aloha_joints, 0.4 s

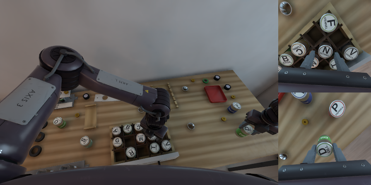R joints 91 90 -119 93 -62 -1 -52, 345 -531 119, 0 0 -100, -58 -82 0, 45. L joints 84 -2 -115 95 -65 -8 153, 328 -65 104, -1 0 -100, -57 -82 0, 55. Torso joints 867. Base. Head 0 55. Camera 128 -5 748, 57 0 -82, 0 -100 0
[1.466, -0.042, -2.014, 1.664, -1.140, -0.142, 2.663, 0.50, 1.594, 1.570, -2.079, 1.623, -1.082, -0.026, -0.911, 0.41, 0.867, 0.000, 0.000, 0.000, -0.003, 0.958]

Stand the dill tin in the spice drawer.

[1.555, 0.134, -2.010, 1.882, -1.151, -0.142, 2.685, 0.58, 1.678, 1.624, -1.930, 1.829, -1.329, -0.069, -0.760, 0.32, 0.864, 0.000, 0.000, 0.000, -0.004, 0.956]
